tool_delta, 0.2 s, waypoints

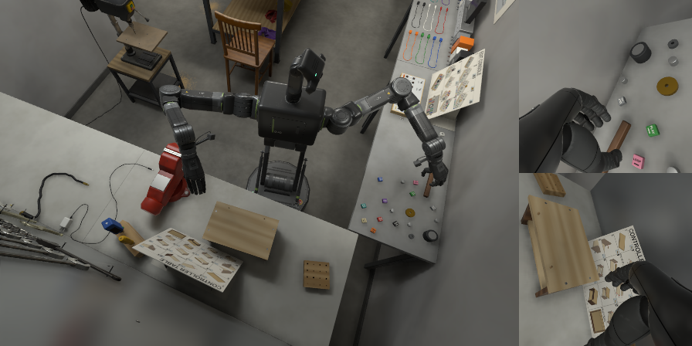R -268 1049 433, -16 98 -7, 39 0 -92, 96, tips 15 -9 124, 21 103 125, 4 103 125, -13 103 121, -28 101 104. L 850 1247 516, 10 99 6, -55 0 83, 42, tips 15 -18 124, 21 -75 125, 4 -75 125, -13 -76 122, -28 -78 109. Base. Camera 1380, -1 91 41, 100 1 0

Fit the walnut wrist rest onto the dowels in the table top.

R500501501500500500500t501500500i500500500m500500500l500501499 L501499500500500500501t500500500i500500500m500500500r500500500l500500500 B497495531
